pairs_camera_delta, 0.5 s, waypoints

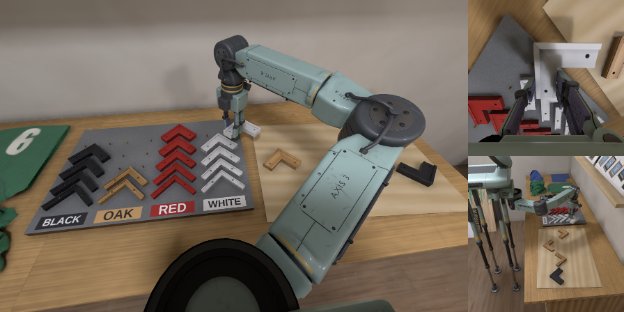R -6 -100 654, 0 65 76, 77 48 -41, 35. Base. Head -8 50. Camera 526, 0 -64 -77

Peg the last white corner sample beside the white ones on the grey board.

position x=-87 y=-17 z=+38 rotation rx=+0.5 ry=-0.8 rz=-0.4 grip=-8 | base forward=+0 left=+0 turn_left=+0.0 | head pan=+0.1 tilt=+0.0
